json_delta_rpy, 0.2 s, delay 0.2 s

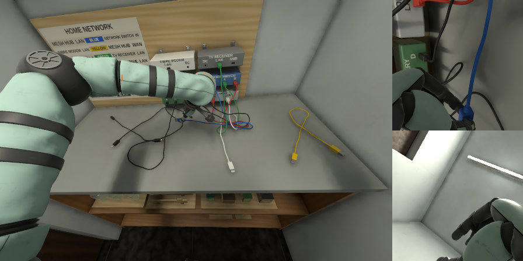R 475 -48 662, 61 71 36, -62 13 77, 16, tips 13 20 104, 12 60 105, 6 36 63. L 619 223 76, -24 61 -75, -96 -6 26, 1, tips 13 -29 104, 13 -49 105, 5 -36 57. Base. Head 17 27. Camera 247 26 413, 66 26 -70, 27 -96 -9

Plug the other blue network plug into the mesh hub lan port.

{"left": {"position": {"x": 7.2, "y": 2.7, "z": 9.9}, "rotation": {"roll": -1.0, "pitch": 5.9, "yaw": -6.9}, "grip": 0.00, "middle": {"middle_x": 0.1, "middle_y": -0.1, "middle_z": -1.4}}}
